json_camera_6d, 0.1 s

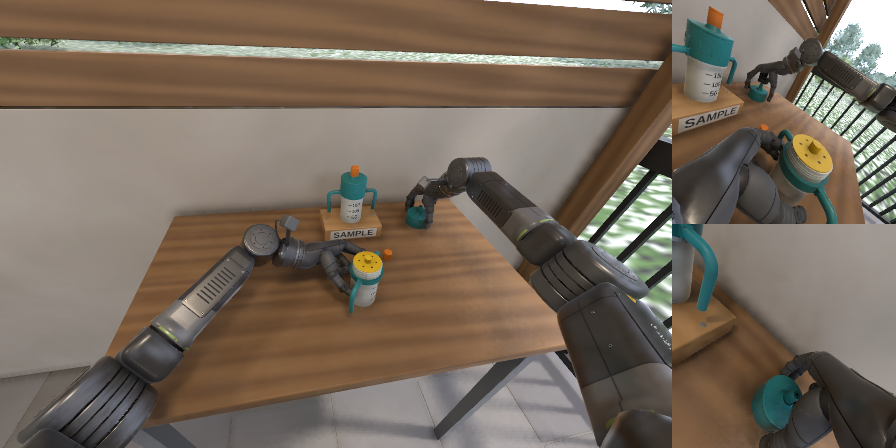R 250 -26 792, -4 78 62, -30 -60 74, 82, tips 15 -2 124, 23 95 125, 6 95 125, -10 40 66, -22 39 60. L 53 116 555, 73 68 -8, -55 50 -67, 70, tips 15 -4 124, 24 -89 126, 6 -89 125, -10 -40 66, -21 -39 59. Camera 486, 4 -78 -62
{"right": {"position": [0.250, -0.026, 0.792], "rotation": [-0.953, 0.153, -0.262, -0.300, -0.604, 0.739], "gripper": 0.082, "thumb": [0.015, -0.002, 0.124], "index": [0.023, 0.095, 0.125], "middle": [0.006, 0.095, 0.125], "ring": [-0.010, 0.040, 0.066], "little": [-0.022, 0.039, 0.060]}, "left": {"position": [0.053, 0.116, 0.555], "rotation": [0.417, -0.535, -0.735, -0.547, 0.498, -0.673], "gripper": 0.070, "thumb": [0.015, -0.004, 0.124], "index": [0.024, -0.089, 0.126], "middle": [0.006, -0.089, 0.125], "ring": [-0.010, -0.040, 0.066], "little": [-0.021, -0.039, 0.059]}}

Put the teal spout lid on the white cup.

{"right": {"position": [0.250, -0.026, 0.792], "rotation": [-0.953, 0.153, -0.262, -0.300, -0.604, 0.739], "gripper": 0.082, "thumb": [0.015, -0.002, 0.125], "index": [0.023, 0.095, 0.125], "middle": [0.006, 0.095, 0.125], "ring": [-0.010, 0.040, 0.065], "little": [-0.022, 0.039, 0.060]}, "left": {"position": [0.057, 0.118, 0.554], "rotation": [0.417, -0.535, -0.735, -0.547, 0.498, -0.673], "gripper": 0.070, "thumb": [0.015, -0.004, 0.124], "index": [0.024, -0.089, 0.126], "middle": [0.006, -0.089, 0.125], "ring": [-0.010, -0.040, 0.065], "little": [-0.021, -0.039, 0.059]}}
